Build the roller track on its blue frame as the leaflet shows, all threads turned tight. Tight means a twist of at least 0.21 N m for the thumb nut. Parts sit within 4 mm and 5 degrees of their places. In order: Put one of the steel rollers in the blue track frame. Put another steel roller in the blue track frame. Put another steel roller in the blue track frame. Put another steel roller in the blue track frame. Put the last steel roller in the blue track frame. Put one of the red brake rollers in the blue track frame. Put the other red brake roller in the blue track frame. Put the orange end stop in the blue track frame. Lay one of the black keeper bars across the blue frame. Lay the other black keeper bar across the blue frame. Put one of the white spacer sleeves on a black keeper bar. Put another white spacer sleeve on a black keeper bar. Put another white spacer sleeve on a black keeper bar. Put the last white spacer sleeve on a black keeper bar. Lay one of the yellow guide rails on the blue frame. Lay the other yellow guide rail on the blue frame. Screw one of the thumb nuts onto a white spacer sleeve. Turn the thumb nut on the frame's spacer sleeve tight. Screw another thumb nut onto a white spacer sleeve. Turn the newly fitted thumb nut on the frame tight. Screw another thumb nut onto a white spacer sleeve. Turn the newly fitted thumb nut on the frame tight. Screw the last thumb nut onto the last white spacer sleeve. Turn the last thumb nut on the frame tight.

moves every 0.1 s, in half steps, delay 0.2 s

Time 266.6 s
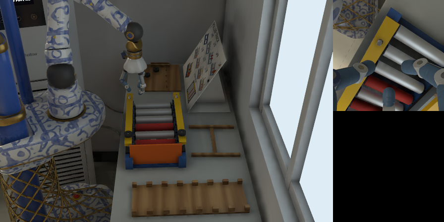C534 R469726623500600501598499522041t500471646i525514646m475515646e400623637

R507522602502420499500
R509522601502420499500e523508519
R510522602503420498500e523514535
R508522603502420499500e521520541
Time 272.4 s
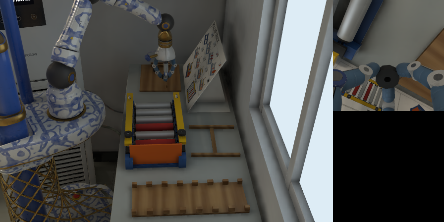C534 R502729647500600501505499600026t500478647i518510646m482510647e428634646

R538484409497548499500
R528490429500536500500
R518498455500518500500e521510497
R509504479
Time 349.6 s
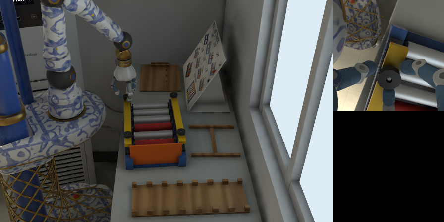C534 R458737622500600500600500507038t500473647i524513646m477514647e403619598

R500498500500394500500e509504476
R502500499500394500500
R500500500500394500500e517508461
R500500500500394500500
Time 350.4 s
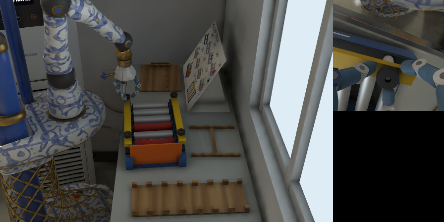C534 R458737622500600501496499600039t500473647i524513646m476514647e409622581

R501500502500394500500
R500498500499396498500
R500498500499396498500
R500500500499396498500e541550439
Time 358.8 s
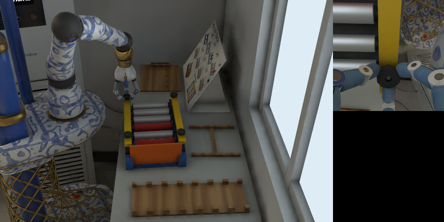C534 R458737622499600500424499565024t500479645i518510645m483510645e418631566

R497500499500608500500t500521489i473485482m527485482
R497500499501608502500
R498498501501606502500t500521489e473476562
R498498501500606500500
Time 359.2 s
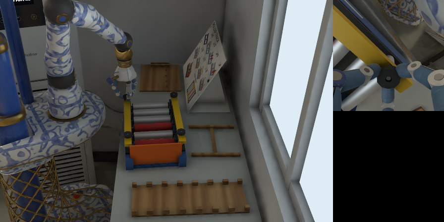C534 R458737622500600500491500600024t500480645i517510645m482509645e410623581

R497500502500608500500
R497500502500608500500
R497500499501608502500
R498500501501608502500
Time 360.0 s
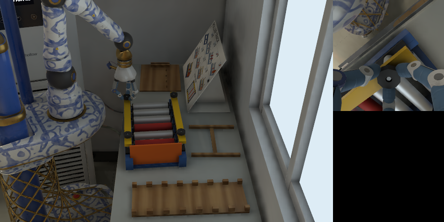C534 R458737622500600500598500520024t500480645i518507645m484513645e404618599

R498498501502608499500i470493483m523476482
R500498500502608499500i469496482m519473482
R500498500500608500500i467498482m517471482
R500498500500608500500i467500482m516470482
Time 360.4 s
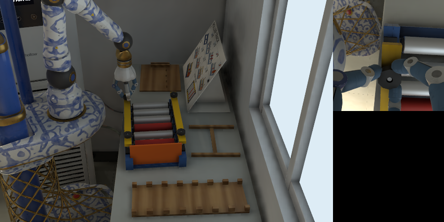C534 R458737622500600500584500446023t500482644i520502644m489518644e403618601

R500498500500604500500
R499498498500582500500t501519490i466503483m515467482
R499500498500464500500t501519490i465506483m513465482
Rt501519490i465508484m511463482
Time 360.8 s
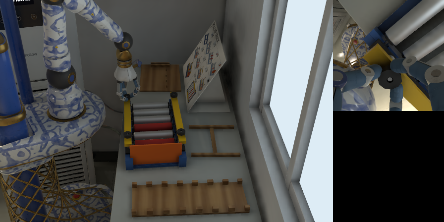C534 R458737623499600500531500405024t500482645i520499644m492519644e403618603

hold
R496500498
R496500498500500500500t501519490i467505483m516465480
R499500498t501519490i466506483
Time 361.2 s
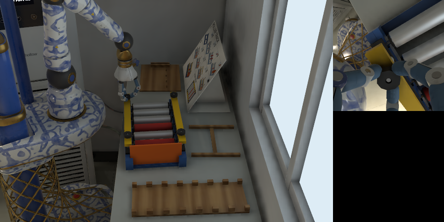C534 R458737623500600500556500417023t500481645i518504644m485515645e403618603

Rt501519490
Rt501519490
Rt501519490
R500500500500500500500t501519490
Rt501519489
Rt501519490i468506484
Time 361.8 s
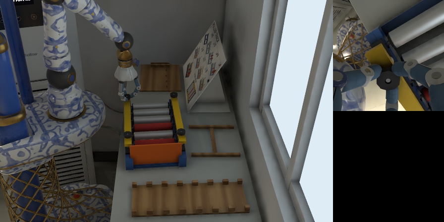C534 R459737623500600500557500418023t500481645i517504644m484515645e403618604

Rt501519490
R500500500500500500500t501519490
Rt501519490
Rt501519490
Rt501519490m519465479
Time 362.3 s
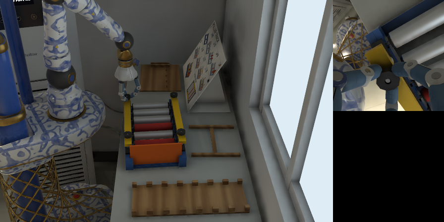C534 R459737623499600500558500419023t500481645i516505644m484515645e403618604

Rt501516492i474505488m516471484
Rt500506498i491499497m509490496
Rt500499500i500501500m500500501
Rt500499500i501501500m499500500
Rt500498500m497499500
Rt500498500i501502500m497499500
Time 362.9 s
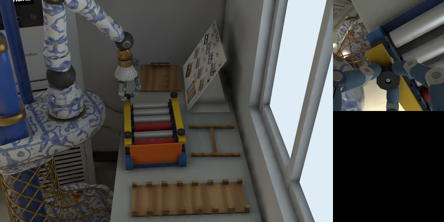C534 R459737623499600500558500418027t500479645i519504645m483517646e403618604

Rt500495500i504505500m495500500
Rt500488501i512512501m488503500
Rt500486501i513513501m487503500
Ri510509502
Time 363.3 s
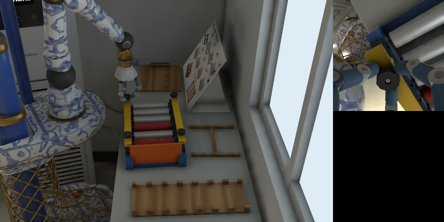C534 R459737623500600500557500418043t500470646i526512645m475518646e403618604

hold
Rt500498500m498500500
R500498500i501501500
R497484499500502500500t500499500
R494464497i500501500
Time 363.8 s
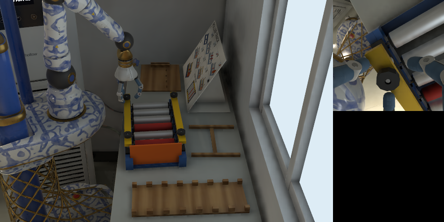C534 R459737623500600500557500418059t500463646i533518647m467519646e403618604

R495442496500498500500
R498428497500492500500
R502440499500482500500
R500462500500470500500
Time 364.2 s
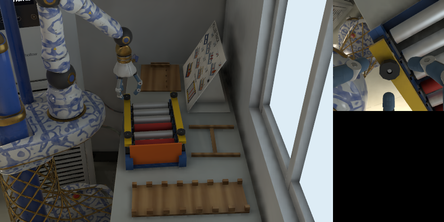C534 R458726622500600500559500419060t500462646i533519647m467519646e397619593

R501474502498462501500
R500476500498460501500
R500476500501460502500
R500476500501460502500e501506474
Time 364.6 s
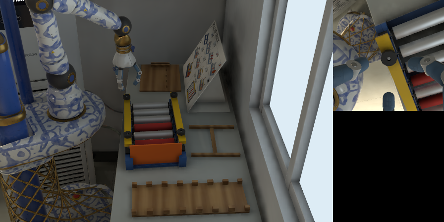C534 R458720622500600500574500433060t500462646i533519647m467519646e394620587

R500474500500462500500
R500474500500462500500
R500474500500462500500
R500472500498462501500
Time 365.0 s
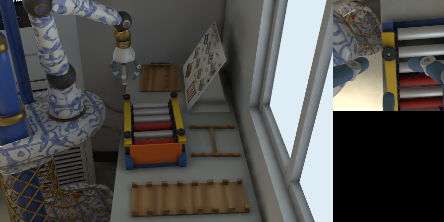C534 R458714622500600500592500460060t500462646i533519647m467519646e394621582

R500472500498462501500
R500472500500462500500
R500474500500464500500e507510475
R502478499500468500500
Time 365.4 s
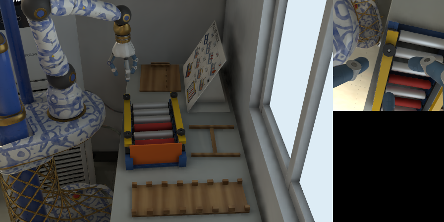C534 R458709622499600500599500484060t500462646i533519647m467519646e394623578

R502484499500476500500
R500490500500484500500
R500494500500492500500
hold
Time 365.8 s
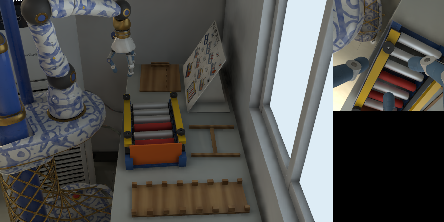C534 R458705622500600500600500506060t500462646i533519647m467519646e395624574

hold
hold
hold
hold
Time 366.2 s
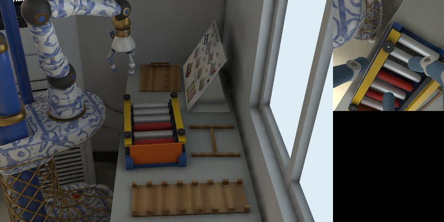C534 R458705622500600500600500507060t500462646i533519647m467519646e395624574

hold
hold
hold
hold
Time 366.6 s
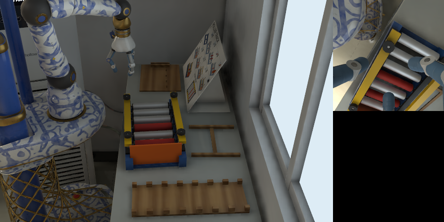C534 R458705622500600500600500507060t500462646i533519647m467519646e395624574

hold
hold
hold
hold
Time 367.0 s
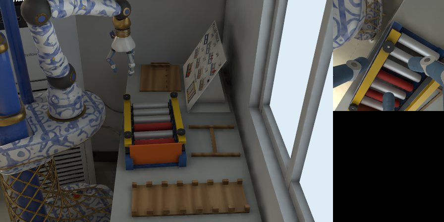C534 R458705622500600500600500507060t500462646i533519647m467519646e395624574

done
